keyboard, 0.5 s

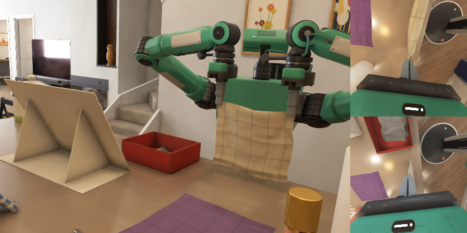R 152 130 932, 0 100 0, 58 0 82, 2. L 335 131 803, 0 100 -1, 58 1 81, 2. Base. Camera 1286, 1 20 98, 100 -6 0

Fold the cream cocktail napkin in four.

R> r8 x2 L> a1 r8 w1 x2
